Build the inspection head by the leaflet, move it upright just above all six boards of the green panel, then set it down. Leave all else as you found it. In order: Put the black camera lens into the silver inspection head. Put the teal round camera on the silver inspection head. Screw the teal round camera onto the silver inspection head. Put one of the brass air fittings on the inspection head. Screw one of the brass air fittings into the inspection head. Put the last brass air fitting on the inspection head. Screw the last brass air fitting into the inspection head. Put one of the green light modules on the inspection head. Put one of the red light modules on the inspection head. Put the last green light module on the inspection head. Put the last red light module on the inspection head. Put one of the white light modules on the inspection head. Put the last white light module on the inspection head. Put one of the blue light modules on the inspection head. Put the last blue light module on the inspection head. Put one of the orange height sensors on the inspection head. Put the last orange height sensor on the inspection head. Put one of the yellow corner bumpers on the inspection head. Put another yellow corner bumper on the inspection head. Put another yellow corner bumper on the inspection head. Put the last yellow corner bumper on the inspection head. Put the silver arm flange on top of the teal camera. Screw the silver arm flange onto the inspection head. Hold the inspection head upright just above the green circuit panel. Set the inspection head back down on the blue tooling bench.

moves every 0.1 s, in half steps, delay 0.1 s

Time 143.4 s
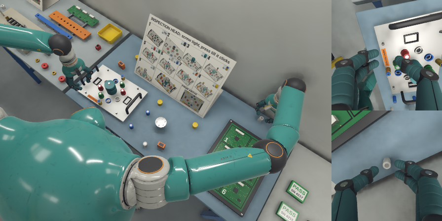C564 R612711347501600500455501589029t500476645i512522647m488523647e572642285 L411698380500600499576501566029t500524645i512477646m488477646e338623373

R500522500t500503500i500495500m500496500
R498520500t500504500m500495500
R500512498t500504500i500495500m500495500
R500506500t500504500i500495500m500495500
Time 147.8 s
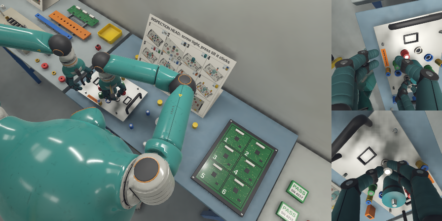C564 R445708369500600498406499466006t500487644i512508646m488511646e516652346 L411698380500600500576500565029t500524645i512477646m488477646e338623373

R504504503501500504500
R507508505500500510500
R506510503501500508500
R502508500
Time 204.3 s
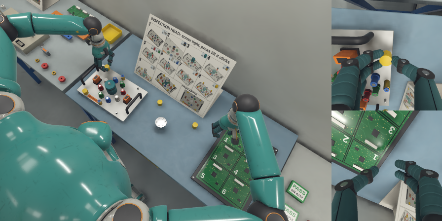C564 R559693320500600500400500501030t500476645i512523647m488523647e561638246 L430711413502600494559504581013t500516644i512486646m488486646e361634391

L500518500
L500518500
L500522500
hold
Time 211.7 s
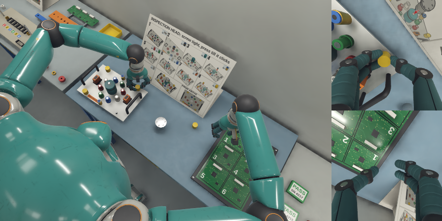C564 R559693320500600500400500501030t500476645i512523647m488523647e561638246 L470715386495600501599504513012t500513644i512484646m488483646e401640393

hold
R483508517500510500500t500497500i500503500m500503500 L500510500t500483492i500515494m500515495
R464522534500520500500 L500502500t500494498i500505499m500505499
R442534553500538500500 L500502500t500501500i500499500m500499500
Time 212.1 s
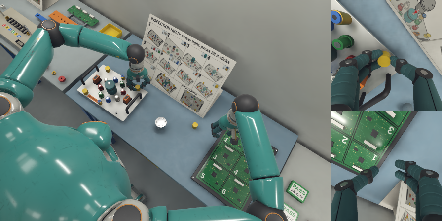C564 R558694321500600500400500504031t500475645i512524647m488523647e561639247 L470714386495600501599505513012t500513644i512484646m488482646e401640393

R430542563500554498500e489526567 L500500500t500502500i500498500m500499500
R426550565500556498500 L500498500t500503500i500497500m500498500
R431552559502548500500 L500490500t500500499i500501500m500501500
R448548542502530500500 L502464500500500498500t500503500i500497500m500497500
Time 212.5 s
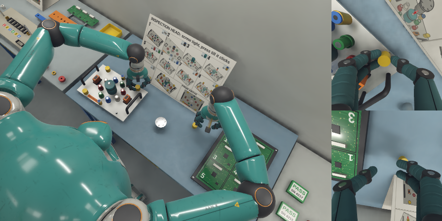C564 R544703334501600500407501537036t500473645i512526647m488526647e558645261 L470714386495600501599505513018t500516644i512482646m488480646e401640393

R469540525500514500500 L504436501501500496500
R486522512 L506430501499500494500t500504501i500497500
L506440501497500493500t500504501i500498500m500501500
R500502500 L504464501t500504501i500498500m500501500
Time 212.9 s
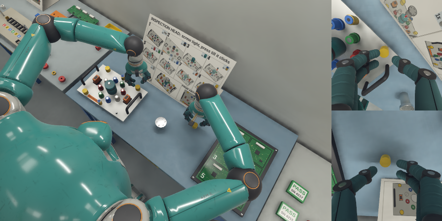C564 R536711340500600500414500551036t500473645i512526647m488526647e555650269 L471703387498600501599502513023t500519644i512479646m488477646e399634394

Lt500504500m500500501
Lt500503500m500499500
hold
R500500498
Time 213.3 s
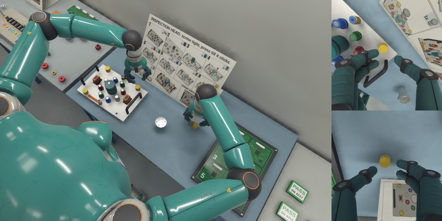C564 R536711340500600500414500550036t500473645i512526647m488526647e555651269 L472698387500600500599500513029t500524645i512477646m488477646e398632394

R501502492
R502506488
R502510490
R501514494
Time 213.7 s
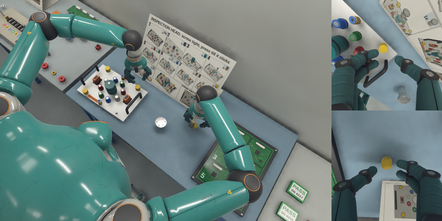C564 R536712339500600500414500550036t500473645i512526647m488526647e556651267 L472698387500600500599500513030t500524645i512477646m488477646e398632394

R501520496
R500522498t500504500i500496500m500495500
R500518500502500500500t500505500i500495500m500494500
R500514500t500505500i500495500m500494500
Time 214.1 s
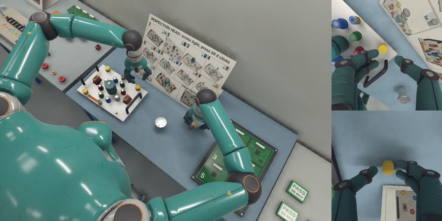C564 R536716338500600500414500550032t500475645i512524647m488524647e556652266 L472698387500600500599500513030t500524645i512477646m488477646e398632394

Rt500505500i500495500m500494500
Rt500505500i500495500m500494500
Rt500505500i500495500m500494500
Rt500505500i500495500m500494500
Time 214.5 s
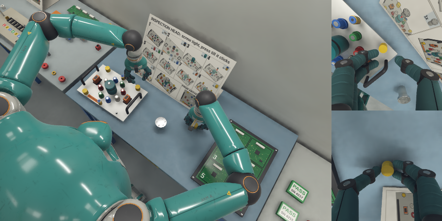C564 R536717338500600501414500550019t500481645i512518647m488517647e556653266 L472698387500600500599500513030t500524645i512477646m488477646e398632394

Rt500499500i500495500m500499499
R500502500t500505498i500497499m500495498
Rt500515494i500490496m500488495
Rt500520491i500488494m500485494
Rt500518492i500488495
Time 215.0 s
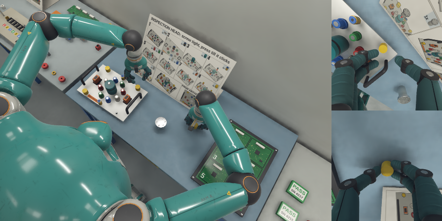C564 R536717338500600501414500550015t500483645i512515647m488514647e556653266 L472698387500600500599500513030t500524645i512477646m488477646e398632394

Ri500487495
hold
R500502500
hold
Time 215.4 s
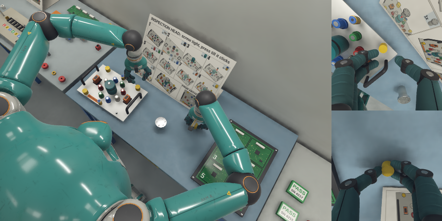C564 R536717338500600501414500550014t500484645i512515646m488514647e556654266 L472698387500600500599500513030t500524645i512477646m488477646e398632394

hold
R496470501
R488438500
R460418499500502500500
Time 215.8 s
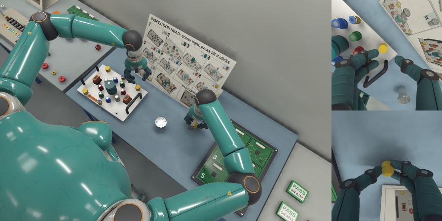C564 R535713338500600501414500550014t500484645i512515646m488514646e556653266 L472698387500600500599500513030t500524645i512477646m488477646e398632394

R428418496
R399440495500502502500t500518492i500486494m500485494e492474535
R381470494t500520491i500484494m500483493e484488546
R375490497t500523489i500482492m500481492
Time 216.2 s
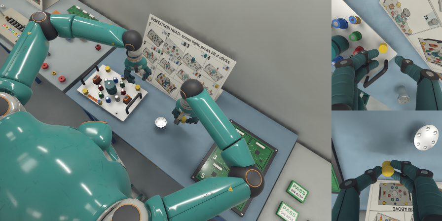C564 R518699337500600501414499552014t500484645i512515646m488514646e555646270 L472698387500600500599500513030t500524645i512477646m488477646e398632394

R374494503t500521490i500483493m500482492
R373498509502502502500t500516493i500487495m500486495
R371498517
R376498526
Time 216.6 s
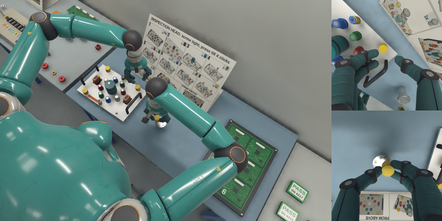C564 R490697338499600502415498552013t500484645i512515646m488514647e548647285 L472698387500600500599500513030t500524645i512477646m488477646e398632394

R377500534500502502500m500485494
R380500539502502502500
R383504543
R394522541502500502500t500518492i500486494
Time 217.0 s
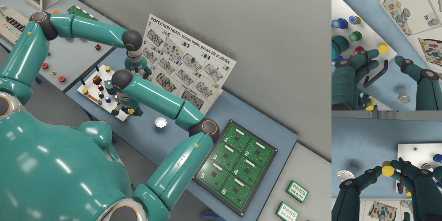C564 R463697345498600502415498553014t500484645i512515646m488514647e531648304 L472698387500600500599500513030t500524645i512477646m488477646e398632394

R409542535t500520491i500484494m500482493
R443554523t500522489i500482492m500480491
R476554510t500523489i500481492
R495534503
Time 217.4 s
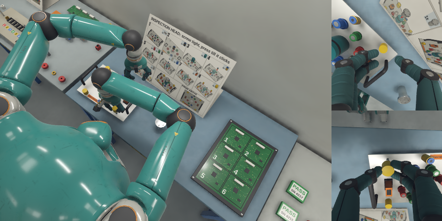C564 R447706352498600501415497553013t500484645i512515646m488514647e514652314 L471698387500600500599500513030t500524645i512477646m488477646e398632394

Rt500521490i500483493m500482492
R500500500t500516493i500487495m500486494
hold
hold
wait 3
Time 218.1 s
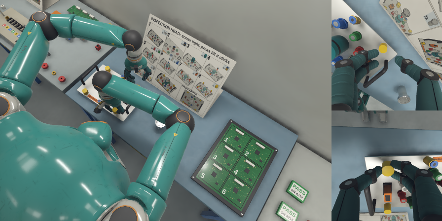C564 R447709352497600502415497553013t500484645i512515646m488514647e513655314 L472698387500600500599500513030t500524645i512477646m488477646e398632394

hold
R503500496504500501500
R503502494508500499500
R501506496506500499500
R500510498
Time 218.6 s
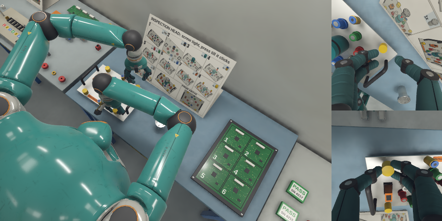C564 R447709351497600506415495553013t500484645i512515646m488514647e514655313 L472698387500600500599500513030t500524645i512477646m488477646e398632394

R500512500
R500514500
R500516500
R500518500
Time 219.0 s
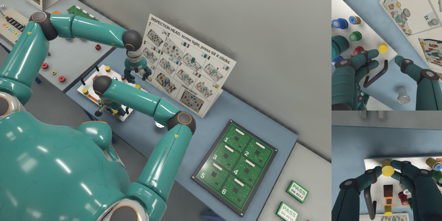C564 R447712351497600506415495553013t500484645i512515646m488514647e514656313 L472698387500600500599500513030t500524645i512477646m488477646e398632394

R500520500
R500522500t500517492i500486494m500485494
R500522500500500500500t500520491i500484493m500483493
Rt500522489i500483493m500481492
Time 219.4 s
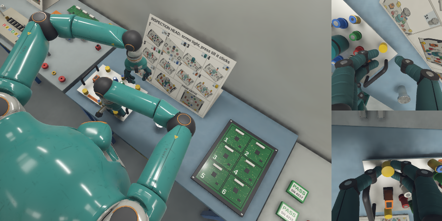C564 R447714351497600507416494553013t500484644i512515645m488514646e514657313 L472698386500600500599500513030t500524645i512477646m488477646e398632393

R502518498t500524489i500482493m500480492
hold
R502516500t500518492i500486495m500485494 L497498506
R500508500t500506498i500495499m500495499 L481496527
R500502500500500500500t500499500i500501500m500501500 L460494554
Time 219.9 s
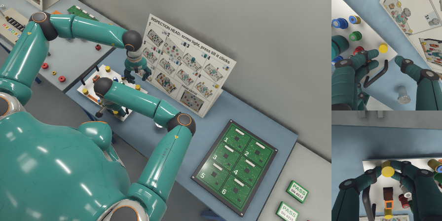C564 R447714351497600507416494553013t500484644i512514645m488514646e514658313 L471698387500600500599500513030t500524645i512477646m488477646e398632394

R500500500t500498500i500502500m500502500 L440490581
Rt500497500i500503500m500503500 L427490597
R500498500t500497500i500503500m500503500 L422490602
R500490500t500497500i500503500m500504500 L422492602502500498500
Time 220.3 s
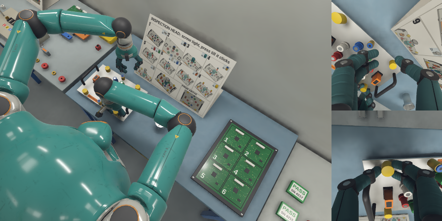C564 R447714351497600507416494553018t500481644i512517646m488516646e515657313 L459697403500600500599500513030t500524645i512477646m488477646e386631395

R502466500t500488500i500512500m500514500 L421494604e448490495
R509446497t500480501i500520501m500521500 L427498597e464492496
R536436492498498500500m500518500e530456493 L442508577
R563436484496496499500i500511500 L461518552
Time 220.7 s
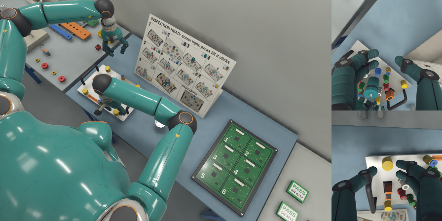C564 R448707351497600507416494553042t500469645i512529646m488529647e516654313 L442695425501600500599499513030t500524645i512477646m488477646e374630394

R591456477494496497500t500496500 L482514525
R608482474494494497500m500502500
R614498473494494497500i500501500
R614508473494494497500 L502500500
